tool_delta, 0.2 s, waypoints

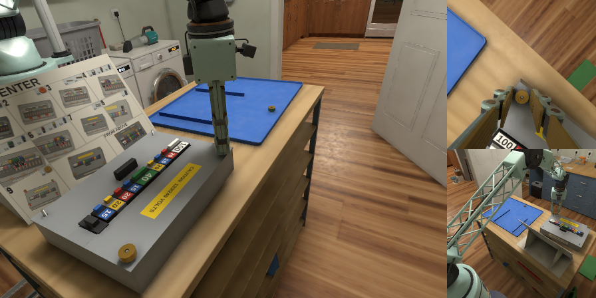R -32 331 541, 0 100 0, 6 0 -100, 36. Base. Camera 1312, -5 55 83, 100 9 0

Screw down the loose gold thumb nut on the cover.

R500500500500500501505
